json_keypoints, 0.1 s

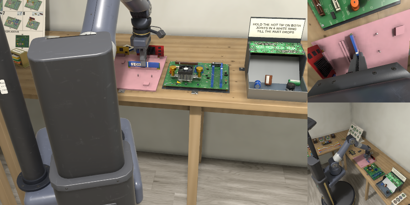R 527 -206 836, 0 0 -100, -94 34 0, 5. Base. Camera -712 -55 1469, 82 -12 -55, -17 -98 -3
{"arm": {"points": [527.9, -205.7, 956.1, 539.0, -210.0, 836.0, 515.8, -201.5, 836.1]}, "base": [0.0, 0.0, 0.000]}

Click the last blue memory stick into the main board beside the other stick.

{"arm": {"points": [527.3, -205.8, 958.4, 536.4, -209.3, 838.4, 517.6, -202.4, 838.4]}, "base": [0.1, 0.0, 0.000]}
